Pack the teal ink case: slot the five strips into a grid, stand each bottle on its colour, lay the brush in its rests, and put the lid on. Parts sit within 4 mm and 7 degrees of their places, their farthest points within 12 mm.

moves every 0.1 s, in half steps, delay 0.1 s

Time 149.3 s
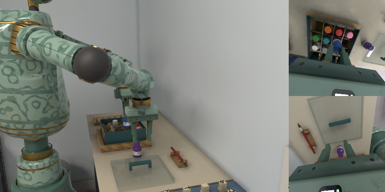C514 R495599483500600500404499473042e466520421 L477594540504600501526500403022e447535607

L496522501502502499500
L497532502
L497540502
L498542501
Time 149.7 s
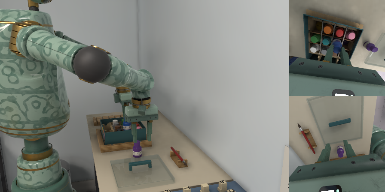C514 R495599483500600500404499473042e466520421 L476602540504600501525500403022e445539606

L500542500
L500530500
L498518501
L498508501
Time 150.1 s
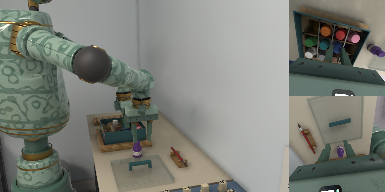C514 R495599483500600500404500473042e466520421 L476607540504600501525500403022e443543605

hold
hold
L499500498500500500510
L499500498500500500504
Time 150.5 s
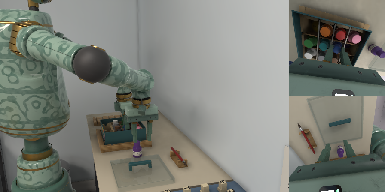C514 R495599483500600500404500473042e466520421 L476608540504600501525500403032e443543605

hold
L498498501
hold
hold
hold
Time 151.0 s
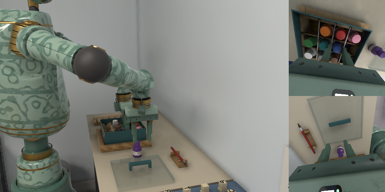C514 R495599483499600500404499473042e466520421 L476608540504600501525500403026e443543605

hold
hold
L500482500
R500498503 L500462500
R495498516 L500432507
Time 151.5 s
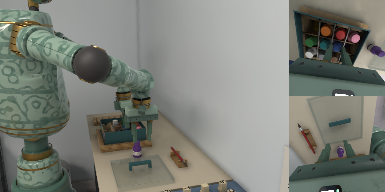C514 R495599483499600500404499473042e466520421 L476604540504600501525500403026e444541606

R489500536 L503410520500502500500
R481500565 L506428561501518502500
R476498584 L507460602501536502516e474482585
R478498574 L510484626500548503500e455502597
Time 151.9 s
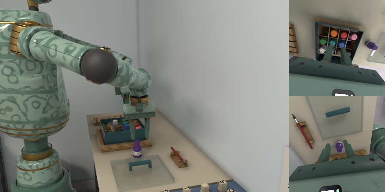C514 R491599496499600500404499473042e472522430 L478589553505600501512500401038e444533618

R486498551 L512496632501556504500e447506593
R494500522 L511500627502558503500e443506581
R498500504 L511498627503558500500
L510500628501558502500
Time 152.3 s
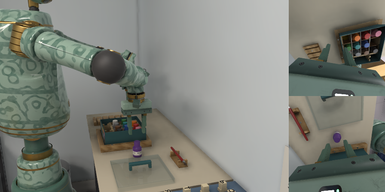C514 R490599502500600500404500473042e474524435 L481589585503600499464500407042e431534637

L510500628502558503500
L512500629502558503500
L511500627501558502500
L510500628501560502500
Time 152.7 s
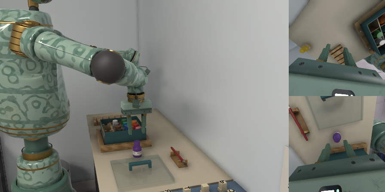C514 R490599502500600500404500473042e474524435 L483589610501600498432499427042e420533647

L511498627503560500500
L511498627503558500500
L510504626501556502500
L509522608501542502500
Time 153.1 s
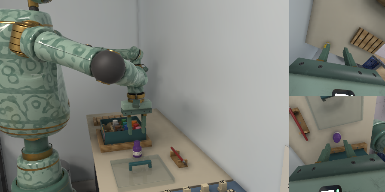C514 R490599502500600500404500473042e474524435 L486590641500600498406499466042e415532651

L507540582503526500500
L505546546503514500500
L502538513
L502522499
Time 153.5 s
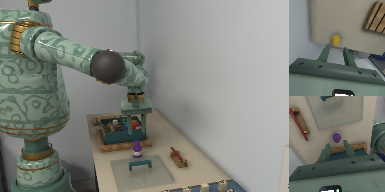C514 R490599502500600500404499473042e474524435 L487598650499600499403498475042e415535649

hold
hold
hold
L499498498
hold
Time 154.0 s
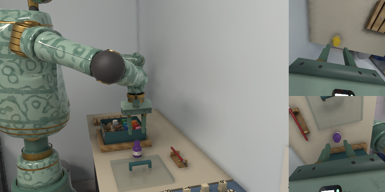C514 R490599502500600500404499473042e474524435 L487599649499600499403499475042e415535649

hold
hold
R498508501500502500500
R498520501
R498536501
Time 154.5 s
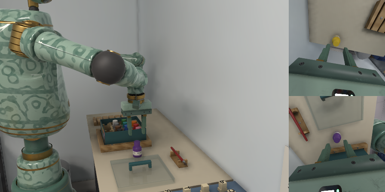C514 R489602503499600500403499474042e474525435 L487599649499600499403499475042e415535649

R500548500
R500542500
R499526498
R499512498
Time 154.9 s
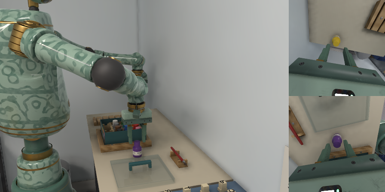C514 R489610502499600500403499474042e474529437 L487599649499600499403499475042e415535649

R500504500
hold
R500498500500502500477
hold
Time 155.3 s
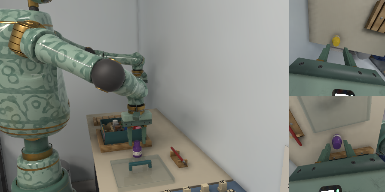C514 R490610503499600500403499475025e473530437 L487599649499600499403499475042e415535649

R499498498500500500500
R497500500500500500495
hold
hold
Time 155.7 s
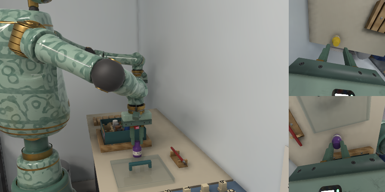C514 R489610502499600500403499475022e473530437 L487599649499600499403499475042e415535649

R500500500
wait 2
R500486500
R500466500
R498438501
R495414506
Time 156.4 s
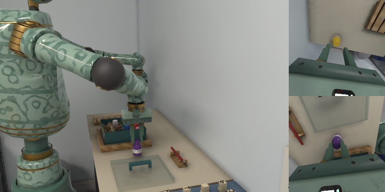C514 R490605503499600500403499475022e474526435 L487599649499600499403499475042e415535649

R489406531
R477414563
R467444593498498501500
R464478608
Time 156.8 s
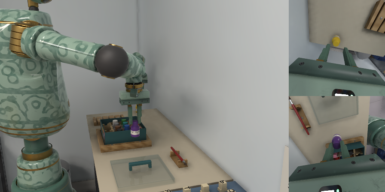C514 R486587512500600500403500475022e480519444 L487599649499600499403499475042e415535649

R468510597
R476530571
R485536536
R496532508
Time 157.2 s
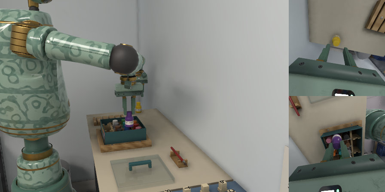C514 R480590531499600499403498474022e483523460 L487599649499600499403499475042e415535649

R502520499
hold
R500500500
hold
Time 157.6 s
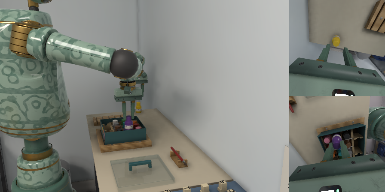C514 R480594531499600500403499474022e482525460 L487599649499600499403499475042e415535649

hold
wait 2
R499510498502498499500 L500510500
R499522498503500498500 L501522502
R499534498 L503536500500500497500
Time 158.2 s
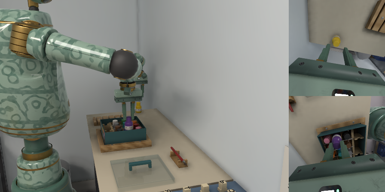C514 R480596531500600501403500474022e482527460 L487601649499600499403499475042e416536648

R499540498 L502546499
R500542500 L500542500
R500540500 L500526500
R500530500 L499512498
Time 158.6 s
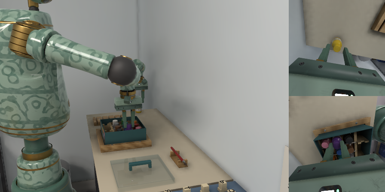C514 R480605531500600501403500474022e480532460 L488610649500600499403500475042e417540646

R498518501
hold
hold
R499500498
hold
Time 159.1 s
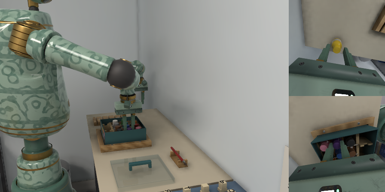C514 R480608531500600501403500474022e480533461 L488610649500600499403500475042e416540646

R499500498500500500510 L498500501500500500477
R499500498500500500504
hold
hold
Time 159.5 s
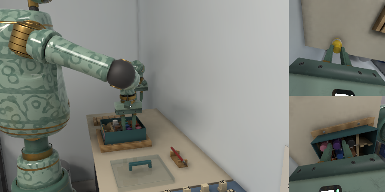C514 R480608531500600501403500474026e480533460 L488610649500600499403500475023e416540646

hold
L500498500500500500495
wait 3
R498486501 L499484498
R500468500 L499464498
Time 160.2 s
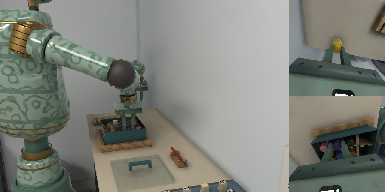C514 R480606531500600501403500474026e480532460 L488608649500600499403500475023e416540646

R505440494 L500434500
R516424485 L501410494
R545444461 L498400471
R574478436498500501503 L495412441
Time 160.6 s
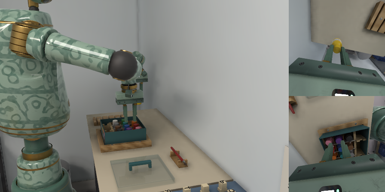C514 R485594527500600501403501474026e482524455 L488592647501600499403501475023e415533651

R589494422 L493444405
R591498421 L492482380
R592498423 L492498370
R590500424 L491500366
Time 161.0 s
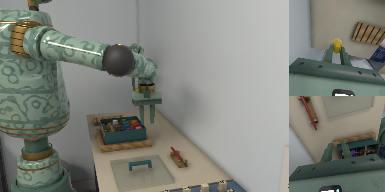C514 R505593510499600501403500474029e479520444 L486585623500600500403500475023e418532649

R590500424 L490500367
R589502425497500500500 L490500367
R579514432 L491498366
R564526446 L491498369
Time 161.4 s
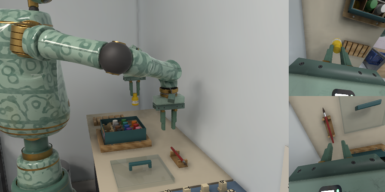C514 R526596492499600500403499474029e479519442 L484585591500600500403500475023e428533641

R539532468 L491498369
R512530489 L490502374e551510428
R502518499 L490514394e539518433
L494530422498500501500e523524445
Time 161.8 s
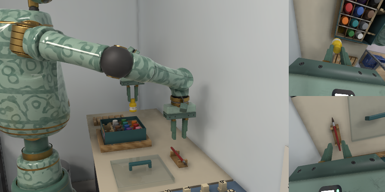C514 R529600489499600500403499474029e479522444 L482587568499600500403499475023e438535626

R498500501 L497536460
L498534487
L498520501
hold
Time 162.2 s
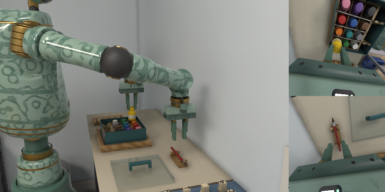C514 R529601490499600500403499474029e479522444 L481593563499600499403499475023e439539622

hold
hold
hold
R498510501 L500508500502500499500
R498524501 L502516499
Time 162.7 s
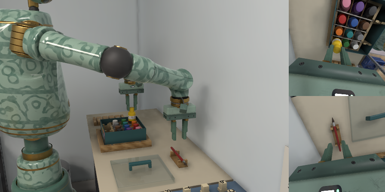C514 R529601490499600500403499474029e479522444 L481593563499600499403499475023e439540621

R498542501502502499500 L500526500
R498554501 L500532500
R497558502 L500536500
R498554501 L500534500
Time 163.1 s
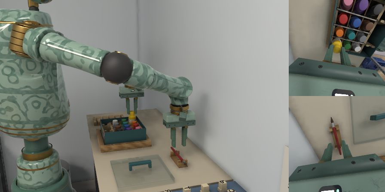C514 R529611490499600500403500475029e478529447 L482600563499600500403499475023e437543620

R500542500 L497532500
R500528500 L498528501
R498512501 L497520500
R500502500 L499512498
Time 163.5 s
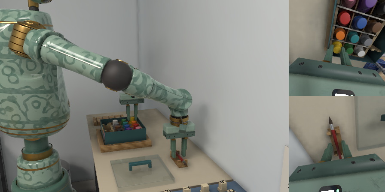C514 R529620490500600500403500475029e478533450 L482607563499600500403499475023e436547619

L500506500
hold
hold
hold
L500500500
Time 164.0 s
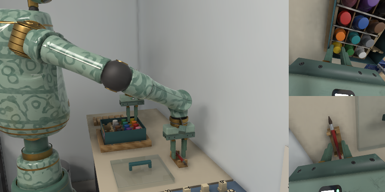C514 R529620490500600500403500475029e478533450 L482607563499600500403499475023e436547619

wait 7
R500500500500500500478 L500498500500500500510
L500500500500500500504
hold
R497498500
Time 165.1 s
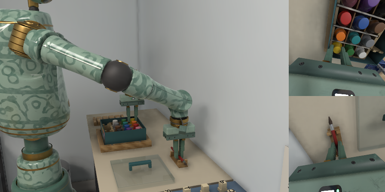C514 R529620490500600500403500475009e478533450 L482607563499600500403499475023e436547619

hold
R500498500500500500497
R500500500500500500504
R500500500 L500498500
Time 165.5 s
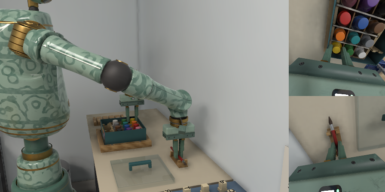C514 R529619490500600500403500475009e478533450 L482607563499600500403499475027e436547619

hold
hold
hold
R498482501 L498486501
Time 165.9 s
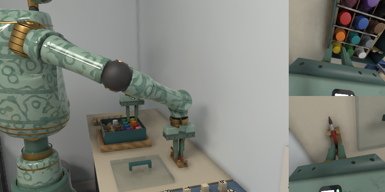C514 R529620490500600500403500475009e478533450 L482607563499600500403499475027e436547619

R497462502 L498468501
R489432506 L498436501
R474414515 L494416509
R442422536 L480434550
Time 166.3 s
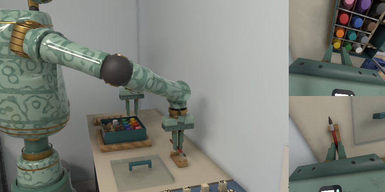C514 R527606492500600500403500475009e478525444 L481595564500600500403500475027e438540622

R412442559 L463466593500500500529
R394468573 L454488615
R387488576500500503500 L452498619
R384500576 L453500616e415494580
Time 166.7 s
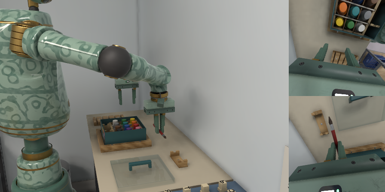C514 R503598508500600500403500475009e478522442 L472590590500600499403500475056e425536642

R386502574 L454500615e412492569
R385500577 L455500612
R387500576500498503500 L461502597500500503500
R387500576 L472512566
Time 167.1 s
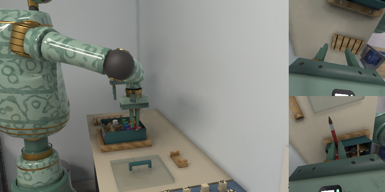C514 R481598523499600500403499475009e481526453 L464591610499600499403499475056e407533655

R388500575 L487520532
R396506569 L496514511
R409512562
R440522540
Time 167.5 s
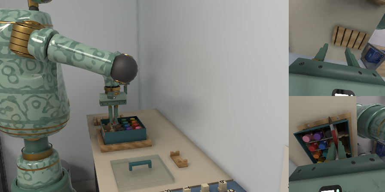C514 R459600538499600500403499474009e481531471 L462594614499600499403499475056e403533656

R473530518
R492522503
hold
R499500498
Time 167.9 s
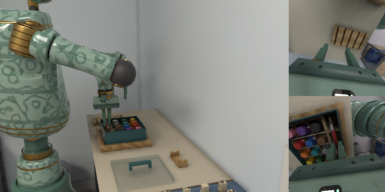C514 R455604540499600500403499474009e480535474 L462594614499600499403499475056e404533656

hold
hold
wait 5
R500504500499500498500
R500510500500500497500
